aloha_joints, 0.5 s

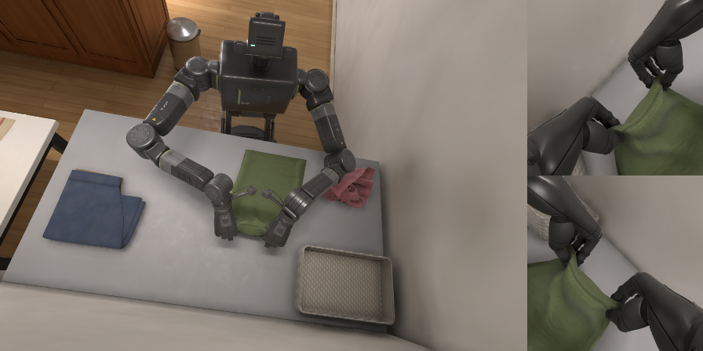R joints 96 30 -82 92 -119 71 -124, 609 -66 84, -2 8 -100, 98 18 -1, 2, tips 17 36 124, 21 54 126, 5 52 126, -13 47 122, -28 49 109. L joints 80 23 -55 83 57 -77 24, 627 62 83, -5 -7 -100, -90 44 1, 2, tips 17 -37 125, 21 -55 127, 4 -54 126, -12 -47 122, -27 -49 109. Torso joints 186. Base. Camera 770 -68 1039, -37 11 -92, -1 99 12
[1.395, 0.410, -0.967, 1.450, 0.999, -1.351, 0.422, 0.02, 0.017, -0.037, 0.125, 0.021, -0.055, 0.127, 0.004, -0.054, 0.126, -0.012, -0.047, 0.122, -0.027, -0.049, 0.109, 1.674, 0.524, -1.427, 1.600, -2.080, 1.232, -2.168, 0.02, 0.017, 0.036, 0.124, 0.021, 0.054, 0.126, 0.005, 0.052, 0.126, -0.013, 0.047, 0.122, -0.028, 0.049, 0.109, 0.186, 0.000, 0.000, 0.000]

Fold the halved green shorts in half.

[1.411, 0.479, -0.922, 1.632, 1.017, -1.429, 0.506, 0.00, 0.021, -0.078, 0.102, 0.019, -0.027, 0.113, 0.004, -0.043, 0.120, -0.012, -0.047, 0.122, -0.028, -0.049, 0.109, 1.730, 0.574, -1.395, 1.764, -2.085, 1.309, -2.073, 0.00, 0.020, 0.076, 0.102, 0.019, 0.029, 0.114, 0.005, 0.039, 0.119, -0.013, 0.047, 0.122, -0.028, 0.049, 0.109, 0.186, 0.000, 0.000, 0.000]
